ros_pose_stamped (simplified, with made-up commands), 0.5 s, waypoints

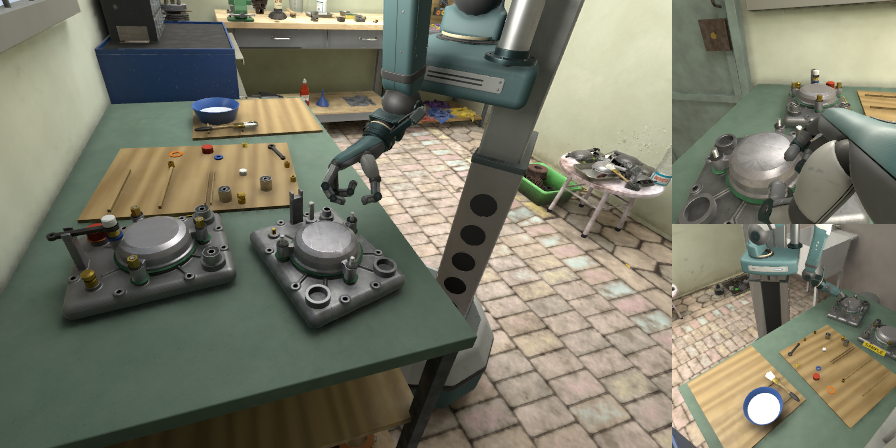R 93 455 897, -42 54 -73, 77 64 3, 16, tips 17 25 107, 17 69 108, 6 44 74. Base. Camera -133 946 1251, 38 -71 -59, -86 -50 6
pose: {position: {x: 0.0931, y: 0.4549, z: 0.8970}, orientation: {x: -0.389, y: -0.844, z: -0.169, w: 0.328}}
gripper: {position: 0.0162}
thumb: {thumb_x: 0.0172, thumb_y: 0.0249, thumb_z: 0.1067}
index: {index_x: 0.0170, index_y: 0.0686, index_z: 0.1076}
middle: {middle_x: 0.0062, middle_y: 0.0437, middle_z: 0.0740}
base: {forward: 0.0000, left: 0.0000, turn_left: 0.000}

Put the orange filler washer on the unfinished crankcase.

pose: {position: {x: 0.1238, y: 0.4641, z: 0.9226}, orientation: {x: -0.401, y: -0.848, z: -0.172, w: 0.300}}
gripper: {position: 0.0251}
thumb: {thumb_x: 0.0162, thumb_y: 0.0189, thumb_z: 0.1067}
index: {index_x: 0.0160, index_y: 0.0746, index_z: 0.1076}
middle: {middle_x: 0.0062, middle_y: 0.0438, middle_z: 0.0745}
base: {forward: -0.0001, left: 0.0000, turn_left: 0.000}
